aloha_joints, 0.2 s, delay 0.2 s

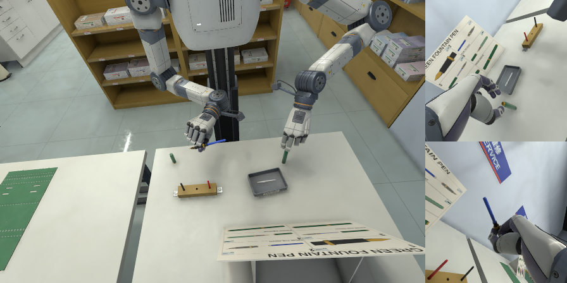R joints -11 8 -48 107 -90 -76 77, 429 -110 194, 65 -45 -61, 61 -17 78, 0, tips 35 65 104, 21 42 63, 6 40 64, -10 38 59, -22 37 55. L joints 1 63 -43 127 22 -47 36, 372 221 128, 0 0 -100, -89 45 0, 27, tips 15 -27 123, 24 -69 125, 6 -69 125, -10 -40 66, -22 -39 60. Torso joints 907. Base. Camera 863 4 755, -64 -7 -76, 2 99 -11
[0.016, 1.099, -0.744, 2.216, 0.376, -0.812, 0.636, 0.28, 0.015, -0.027, 0.123, 0.024, -0.069, 0.125, 0.006, -0.069, 0.125, -0.010, -0.040, 0.066, -0.022, -0.039, 0.060, -0.186, 0.144, -0.843, 1.870, -1.579, -1.329, 1.336, 0.00, 0.035, 0.065, 0.104, 0.021, 0.042, 0.063, 0.006, 0.040, 0.064, -0.010, 0.038, 0.059, -0.022, 0.037, 0.055, 0.907, 0.000, 0.000, 0.000]

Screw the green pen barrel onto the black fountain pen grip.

[0.000, 1.079, -0.746, 2.181, 0.347, -0.784, 0.640, 0.32, 0.015, -0.023, 0.124, 0.023, -0.069, 0.126, 0.006, -0.070, 0.126, -0.010, -0.040, 0.067, -0.021, -0.039, 0.060, -0.186, 0.144, -0.843, 1.869, -1.579, -1.329, 1.335, 0.00, 0.029, 0.080, 0.083, 0.020, 0.041, 0.063, 0.006, 0.040, 0.064, -0.010, 0.038, 0.059, -0.022, 0.037, 0.055, 0.907, 0.000, 0.000, 0.000]
